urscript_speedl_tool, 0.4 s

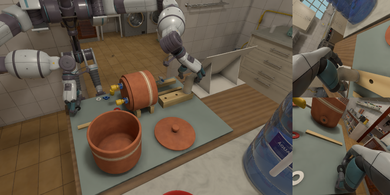R -380 643 654, 0 100 0, 6 0 -100, 16, tips 25 32 133, 26 82 135, 9 55 81. L 254 494 766, 13 92 37, -95 1 32, 64, tips 21 -16 153, 30 -100 154, 5 -101 155. Base. Camera 656, 1 64 77, 100 -2 0

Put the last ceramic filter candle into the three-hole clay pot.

speedl(in_tool([0.000, 0.000, 0.000, 0.00, 0.00, 0.00]), a=5) # right
rq_move(230) # right
set_thumb([0.000, 0.000, 0.000]) # right
set_index([0.000, 0.000, 0.000]) # right
set_middle([0.000, 0.000, 0.000]) # right
speedl(in_tool([0.009, -0.002, 0.019, 0.00, 0.00, 0.00]), a=5) # left
rq_move(119) # left
set_thumb([0.000, 0.000, 0.000]) # left
set_index([0.000, 0.000, 0.000]) # left
set_middle([0.000, 0.000, 0.000]) # left
set_base([0.000, 0.000, 0.000])
